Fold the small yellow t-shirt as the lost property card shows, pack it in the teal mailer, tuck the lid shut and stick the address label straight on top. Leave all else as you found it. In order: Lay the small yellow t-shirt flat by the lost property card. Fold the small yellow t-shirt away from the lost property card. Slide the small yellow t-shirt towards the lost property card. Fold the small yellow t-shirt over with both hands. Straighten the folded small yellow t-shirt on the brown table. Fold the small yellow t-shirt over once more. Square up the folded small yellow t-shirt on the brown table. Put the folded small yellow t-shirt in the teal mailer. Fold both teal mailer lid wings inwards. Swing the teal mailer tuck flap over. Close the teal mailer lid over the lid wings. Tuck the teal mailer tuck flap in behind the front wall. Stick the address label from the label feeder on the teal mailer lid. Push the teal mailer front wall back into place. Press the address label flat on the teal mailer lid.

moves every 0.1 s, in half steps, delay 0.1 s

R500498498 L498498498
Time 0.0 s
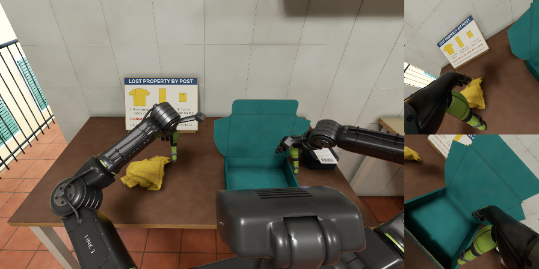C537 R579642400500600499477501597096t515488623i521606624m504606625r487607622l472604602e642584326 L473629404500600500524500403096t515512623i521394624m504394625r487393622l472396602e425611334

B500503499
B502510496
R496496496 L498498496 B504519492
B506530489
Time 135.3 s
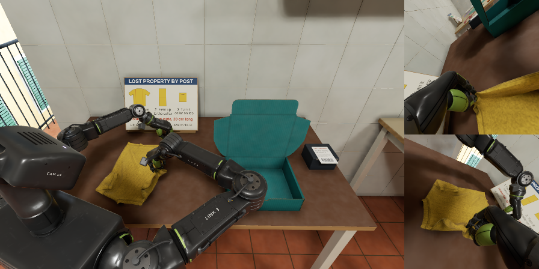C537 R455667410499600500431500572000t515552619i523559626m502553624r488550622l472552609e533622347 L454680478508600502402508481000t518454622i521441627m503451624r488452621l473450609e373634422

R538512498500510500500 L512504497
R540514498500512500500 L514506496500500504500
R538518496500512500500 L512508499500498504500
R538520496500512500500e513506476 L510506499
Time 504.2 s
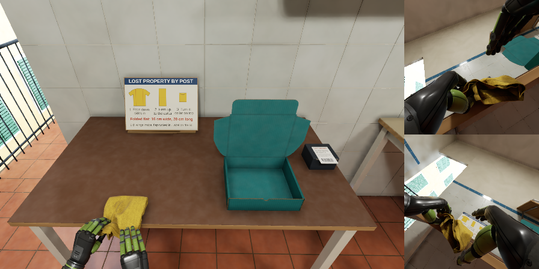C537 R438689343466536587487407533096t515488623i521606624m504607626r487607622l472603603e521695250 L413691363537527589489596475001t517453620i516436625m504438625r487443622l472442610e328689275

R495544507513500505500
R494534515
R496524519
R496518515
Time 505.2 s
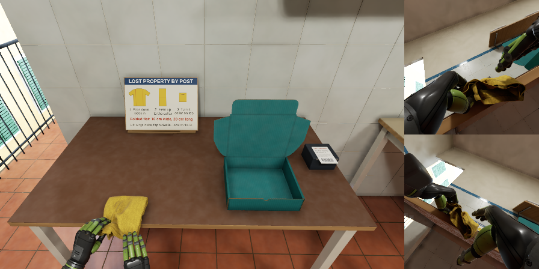C537 R436700347465528589490404526096t515488623i521606624m504607626r487607622l472604602e516697253 L413691364537527589489596475001t517453620i516436625m504438625r487443622l472442610e328689275

R499494512
R500494516
R500492518500502500500
R500490522
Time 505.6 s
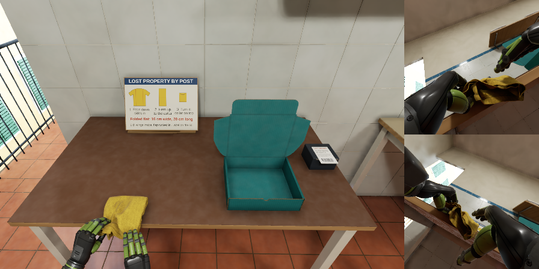C537 R436700349465528589490404526096t515488623i521606624m504607626r487607622l472604602e515697255 L413691364537527589489596475001t517453620i516436625m504438625r487443622l472442610e328689275

R501490526
R501492526
R499492526500500502500
R499490526
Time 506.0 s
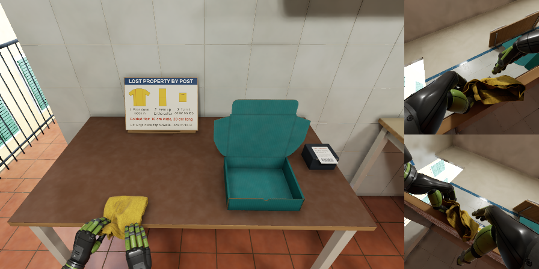C537 R436698354466528590490404526096t515488623i521606624m504607626r487607622l472604602e514697258 L413691364537527589489596475001t517453620i516436625m504438625r487443622l472442610e328689275

R499492524
R501492524
R501492526
R501490524
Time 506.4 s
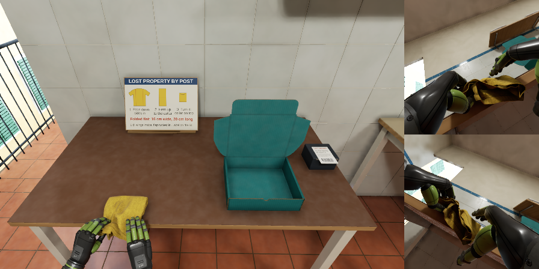C537 R436697360466528590491404526096t515488623i521606624m504607626r487607622l472604602e512697262 L413691364537527589489596475001t517453620i516436625m504438625r487443622l472442610e328689275

R500492520
R500494514
R501494510
hold
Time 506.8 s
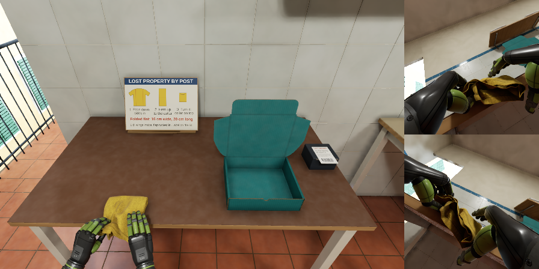C537 R436695365466527590491404526096t515488623i521606624m504607626r487607622l472604602e511696265 L413691364537527589489596475001t517453620i516436625m504438625r487443622l472442610e328689275

R500498500
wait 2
R500496498t500506502i500499501m500499500r500496500l500498502
Rt500515503i500495502m500497500r500494500l500496503
R502496498t500507501i500495501m500495499l500497502
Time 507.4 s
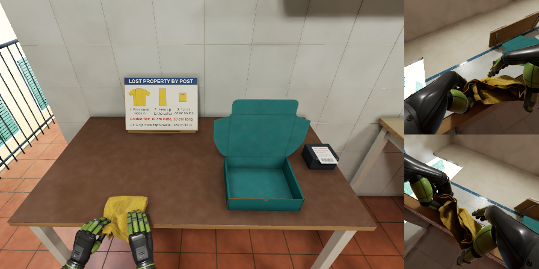C537 R436695365466528590491404526096t515489623i521605624m504606626r487606622l472604602e511696265 L413691364537527589489596475001t517453620i516436625m504438625r487443622l472442610e328689275

Rt500504500i500493501m500490500r500496500l501494503
R500496496t500500499i500495500m500490500r500495500
Rt500502500i500491500m500491500r500490500l500496502
R500496498t500503500i500496500r500495500l500495502
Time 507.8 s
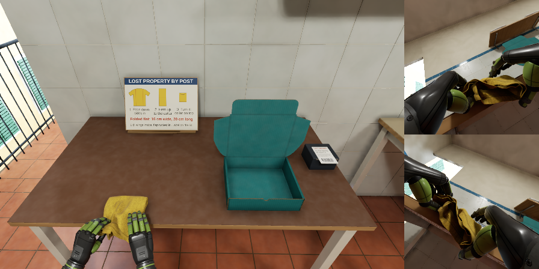C537 R436695365466528590491404526086t515498625i521598626m504599625r487600622l473598606e511696265 L413691364537527589489596475001t517453620i516436625m504438625r487443622l472442610e328689275

R500496498502498498500t500509500i500491500m500495500r500491500l500495502
R500494498i500496500m500495500r500495500
R500496498500500500500t500508500i500491500m500495500r500490500l500493501
R500496498t500503500i500496500m500495500r500495500
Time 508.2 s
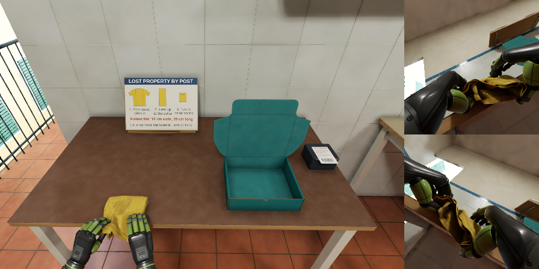C537 R436694365465527590489404525069t515505625i521588626m504590625r487589622l473591609e511696265 L413691364537527589489596475001t517453620i516436625m504438625r487443622l472442610e328689275

R500496496t500503500i500496500m500495500r500495500l500495500
Rt500503500i500496500m500495500r500496500l500496500
R500496498m500495500r500495500l500495500
R500496498t500503500i500496500m500495500r500496500
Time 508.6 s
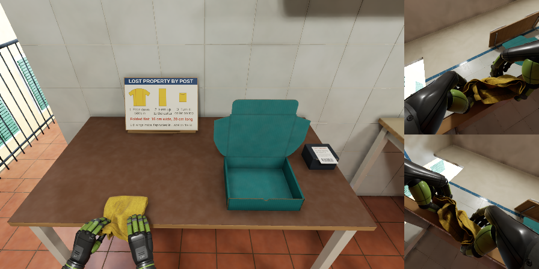C537 R436694364465527590490404526059t515510625i521583626m504584625r487583622l473584609e511696265 L413691364537527589489596475001t517453620i516436625m504438625r487443622l472442610e328689275

R500496496t500503500i500495500m500495500r500495500l500496500
Rt500504500i500495500m500495500
R500496498t500504500i500495500m500495500r500496500l500496500
R500496498t500504500i500496500m500496500
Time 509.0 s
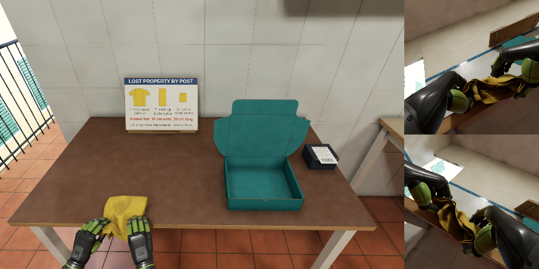C537 R436693364465528590490404526050t515513625i521577626m504578625r487577622l473579609e512696264 L413691364537527589489596475001t517453620i516436625m504438625r487443622l472442610e328689275

R500496496t500505500i500495500m500495500r500496500l500496500
Rt500505500
R500496498t500505500i500496500m500496500r500496500l500496500
R500496498t500505500
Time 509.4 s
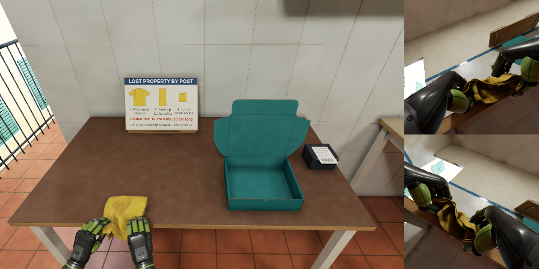C537 R436693364465528590490404526039t515518625i521572626m504572625r487573622l473574609e512696264 L413691364537527589489596475001t517453620i516436625m504438625r487443622l472442610e328689275

R500496498t501510498i500493499m500497499r500493500l500493500
R502496498t502528492i500484496m500492498r500492500l500493500
R502496498t504540483i499476492m500487496l500494500
Rt503531486r500495500l500495500
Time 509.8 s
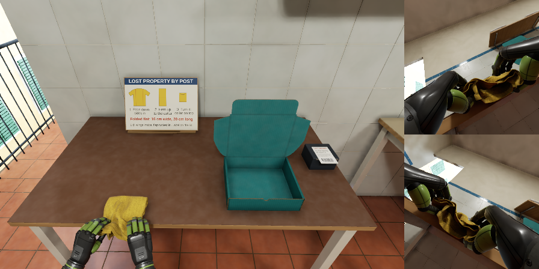C537 R436692363465527590490404526020t516531623i521564625m504568625r487566622l473568609e512696264 L413691364537527589489596475001t517453620i516436625m504438625r487443622l472442610e328689275

Rt502515494i499487496m500493498r500495500l500495500
R500500498t501506498i500490497m501496499
Rt500501500i500492498m501497500r500496500l500496500
Rt500499501i500493499m500497500r500496499l500497500
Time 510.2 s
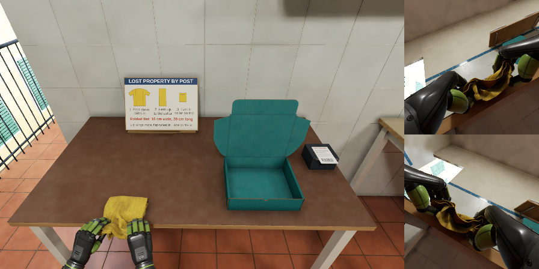C537 R436692363465527590490404525004t516542620i520561624m504562624r487561622l472562609e512696264 L413691364537527589489596475001t517453620i516436625m504438625r487443622l472442610e328689275

R500498498t500498501i500494499m500498500
Rt499497501i500497499m500499500r500499500l500501500
R500496500t499492503i501502501m500497501r500495500l500495500
hold
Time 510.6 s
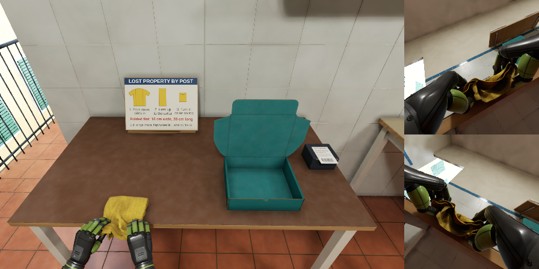C537 R436692363465527590490404525008t516537622i520559625m504561624r487558622l472559609e512696264 L413691364537527589489596475001t517453620i516436625m504438625r487443622l472442610e328689275

R500496500m500496501r500494499
Ri500501500m500495500r501493499l500494500
Rm500494500l500495500
Rm500494500r501494499
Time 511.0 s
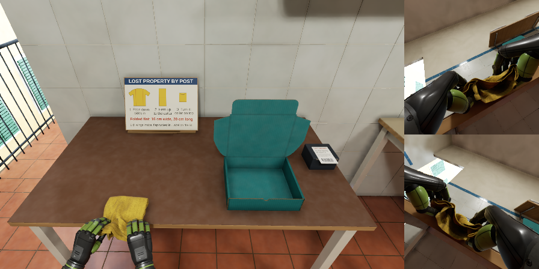C537 R436691363465527590490404525014t515531624i521562626m504558626r487553622l472553609e512696264 L413691364537527589489596475001t517453620i516436625m504438625r487443622l472442610e328689275

Rm500493499r500495499l501498500
Rm500493499
Rt501509498i500496499m500495498r500500499l500503500
Rt503527490i499487495m501491495
R500504500t505540480i499479491m501487492
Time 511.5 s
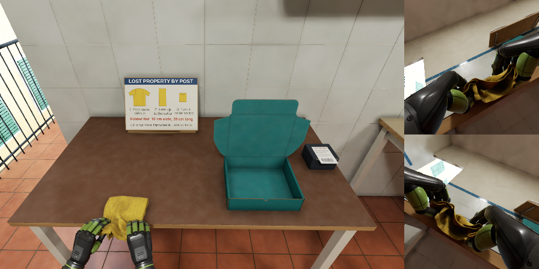C537 R436691363466527590490404525011t515531624i521561625m504554627r487550623l473550609e512696264 L413691363537527589489596475001t517453620i516436625m504438625r487443622l472442610e328689275

Rt506540477i499479491m501484491
Rt506538478
Rr501498499l500499500
Rt505539477i501480490m497482491
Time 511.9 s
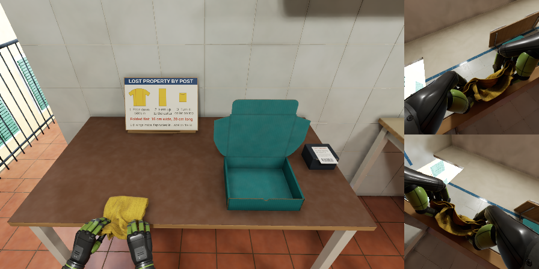C537 R436691363466527590490404525003t516538623i519556624m508556627r487552622l472553609e512696264 L413691363537527589489596475001t517453620i516436625m504438625r487443622l472442610e328689275

Ri501479490r500497500l500498500
R500500500496500500500i501479490m498481491 L500496500496498500500
R500494500492500499500t507539477 L500490500492498501500
R500488502486500500500i501478490 L500484500488500499500
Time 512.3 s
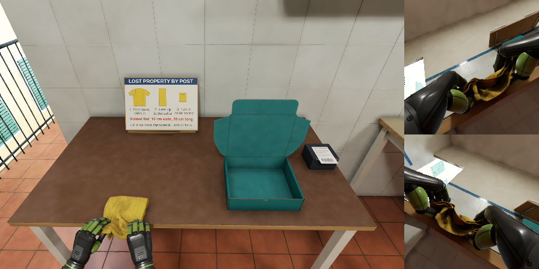C537 R436691363465527590490404525002t514539623i518557624m502556627r487550622l472551609e512696264 L412691364537528589489596475001t517453620i516436625m504438625r487443622l472442610e328689275

R500484502482500500500m502481490 L498478502484500500500
R500476500480500502500t506540476r500499500l501499500 L500474502480500500500m501513495
R500470500478500502500i497477489m502481490r500498500 L500468502478500500500
R500470502478500500500i497477489 L500468502478500500500
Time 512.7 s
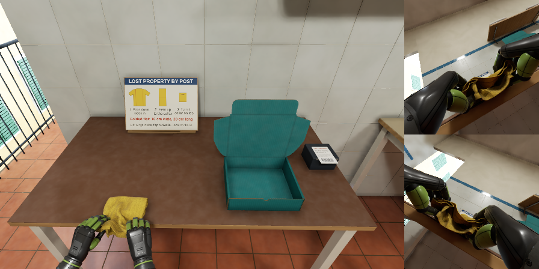C537 R436689364466537586490407535002t516539623i522557625m503554627r487549622l472550609e511697262 L412688364537537586489593465000t517453620i516436625m504438625r487443622l472442610e327688275

R500470504478498500500l500499500 L498468502478500500500r500501500
R501472506476498501500t506541476m503481491 L498470504476500501500i504527489m501513494
R499472506476500501500 L500472504476500501500t504471481
R499472506476500501500 L501472506476500501500
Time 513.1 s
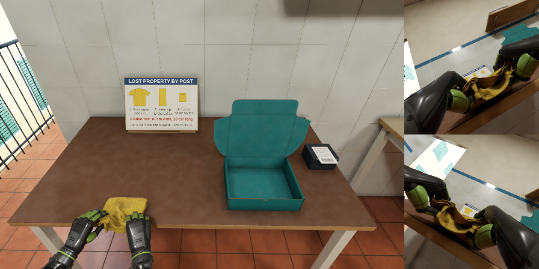C537 R436683364465552578490415552002t516538623i522557625m503554627r487547622l473549609e517691270 L412682365536552577489585448000t517453620i517436625m504439625r487444622l472442610e324683280

R499472506476500501500t506542475i498476489m501481489 L501472506476500501500
R499470506476500501500 L501472508476500501500e490454537
R501470508476500501500 L501472508476500501500e492452537
R501470508476500501500m501481490 L501470508476500501500e496454535
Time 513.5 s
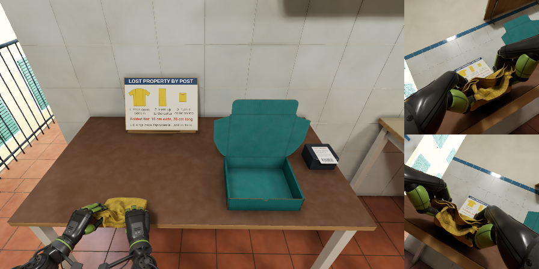C537 R436678366465565568491426566002t516538624i521556625m505553628r487547622l472549609e520682279 L412677366536565567489574434000t519453620i519437626m505439625r487444622l472442610e322675288

R499470508476500501500 L501470506476502501500e498456532
R499470508476500501500 L501470506478502500500e499456530
R501470508476500501500t506543474 L501470508476500501500l500501500
R501470508476500501500i499476488 L501470508476500501500
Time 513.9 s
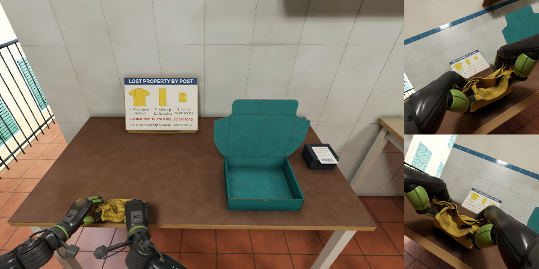C537 R436672368465576555491439578002t515538624i521556625m503553628r487547622l472549609e521673288 L412672368536576554488561422001t519453620i519437626m505439625r487444622l472442610e322665295

R499470508476498501500 L501470508476500501500
R499470506476498501500 L499470508476500501500
R499468506476500501500 L501468506478500498500
R499468506476500501500 L501470506478500500500
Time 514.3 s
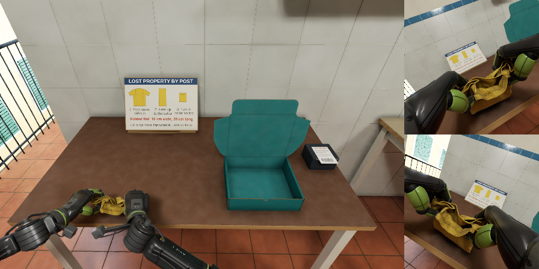C537 R436667369464583543490451587002t515538624i520556625m503553628r487547622l472549609e520665295 L413667369536584542488548413001t519453620i519437626m505439625r487444622l472443610e323656300

R501468506476500501500 L499470506476500501500
R501468506478500500500 L500466504476500501500m500513494
R500466504478500500500 L500464502478500500500
R500464500480500500500 L500464498480500500500
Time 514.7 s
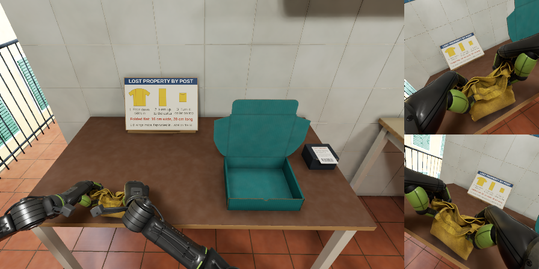C537 R436661370464590525491469595002t515537624i520556625m503553628r487547622l472549609e517657301 L413660371536590524489530405001t519453620i519437626m505439625r487444622l472443610e326649305

R499462494482500500500 L500462496482500500500
R499462490482500500500 L499460492482500500500t503470481
R501460490482500500500 L501460490482500500500e511462513
R499460488484500500500 L501460488484500502500r500501500
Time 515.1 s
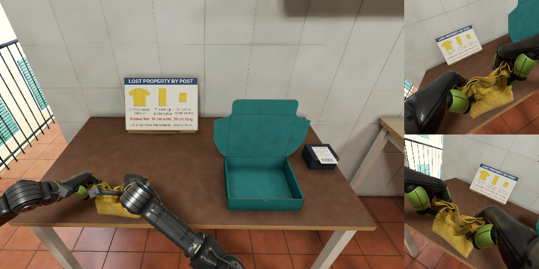C537 R436653369464592512491483598002t515537624i520556625m503553628r487547622l472549609e514650305 L412653370536593511489516402001t519453620i519437626m504439625r487444622l472443610e329642308

R498462486484500500500 L498462486486500502500
R500464484488500499500e491468511 L500462484490500499500
R500466482e497474506 L500466482494500501500
R502468478e504478502 L500468478m500513494
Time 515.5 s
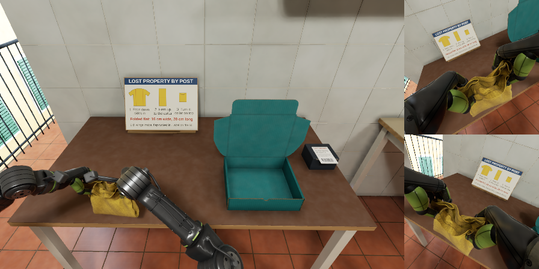C537 R436647367464593502491494599002t515537624i520556625m503552628r487547622l472549609e512644308 L412646367536593502488507401001t519453620i519437626m504439625r487445622l472443610e331635310

R499468474e502484502 L499470474
R499472474 L499472472
R499476476 L499476474
R500480478 L500478478
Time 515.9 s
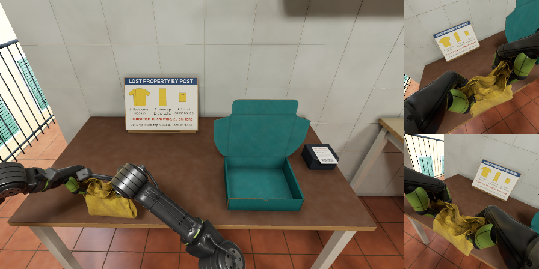C537 R436640362464593502491495599002t515537624i520556625m503552628r487547622l472549609e512640309 L412640363535594501489505401000t519453620i519437626m503439625r487445622l472443610e331632310

R500484482 L500484482
R501490488 L501490488
hold
hold
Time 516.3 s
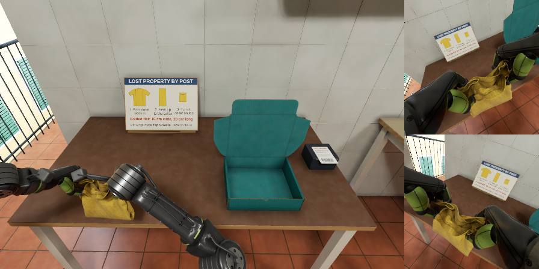C537 R436637358464593502491495599002t515537624i520556625m503552628r487547622l472549609e513638309 L412636359536593501489505401000t519453620i519437626m503440625r487445622l472443610e330630310

L500498498
hold
hold
hold
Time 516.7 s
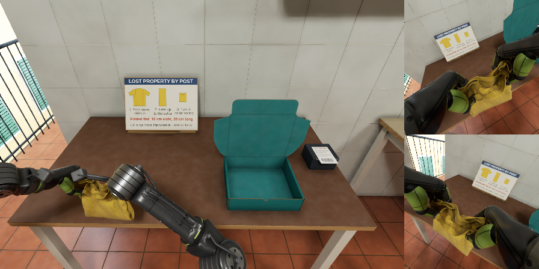C537 R436637358464593502491495599002t515537624i520556625m503552628r487547622l472549609e513638309 L412636359536593501488505401000t519453620i519437626m503440625r487445622l472443610e330630310

hold
L498498496
hold
L500496498
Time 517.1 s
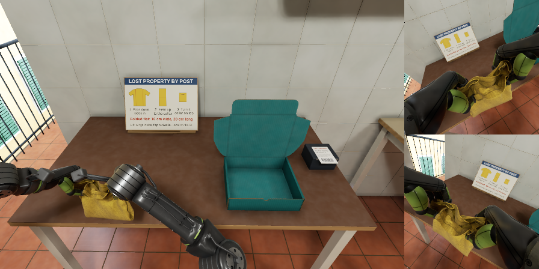C537 R436637358464593502491495599002t515537624i520556625m503552628r487547622l472549609e513638309 L412636358536593501488505401000t519453620i519437626m503440625r487445622l472443610e330630310

hold
hold
hold
hold
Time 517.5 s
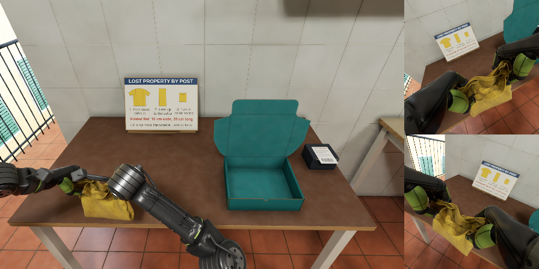C537 R436637358464593502491495599002t515537624i520556625m503552628r487547622l472549609e513638309 L412636358536593501488505401000t519453620i519437626m503440625r487445622l472443610e330630310

hold
hold
hold
hold
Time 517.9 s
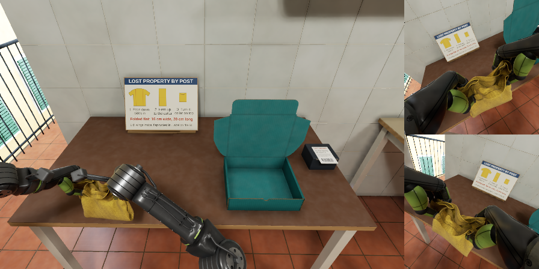C537 R436637358464593502491495599002t515537624i520556625m503552628r487547622l472549609e513638309 L412636358536593501488505401000t519453620i519437626m503440625r487445622l472443610e330630310

hold
B500499500
B501495500
B503488500
R504498498 B505480500
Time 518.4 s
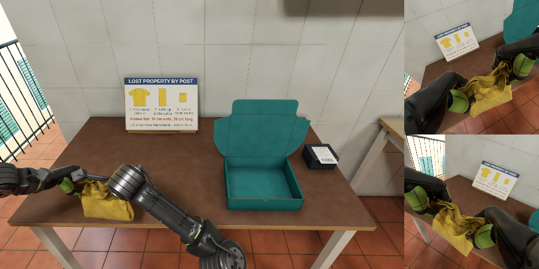C537 R436636358464593502491495599002t515537624i520556625m503552628r487547622l472549609e514638309 L413636358536593501488505401000t519453620i519437626m503440625r487445622l472443610e331630310

B507472500
B509465500
B511459501
B513453501
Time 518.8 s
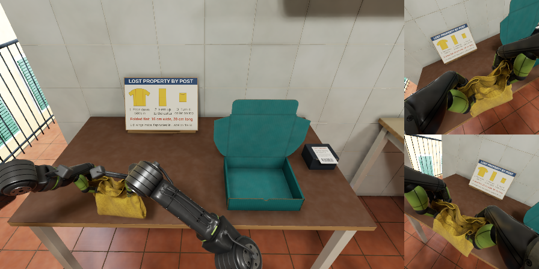C537 R445636360464593502491495599002t515537624i520556625m503552628r487547622l472549609e525638311 L422636361536593501489505401000t519453620i519437626m503440625r487445622l472443610e342630313

B514448500
B515443500
B516439500
B517435501
